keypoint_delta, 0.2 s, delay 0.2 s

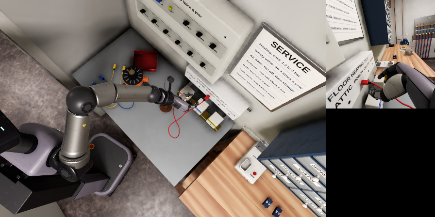R 142 902 297, 70 53 47, 56 0 -83, 18, tips 13 18 105, 13 61 105, 5 36 62, -8 34 56. Base. Camera 1154, 1 96 27, 100 -1 0

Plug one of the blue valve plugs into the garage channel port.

R399472495466504523472504540t500500500i500500500m500500499r500500500 B500500500
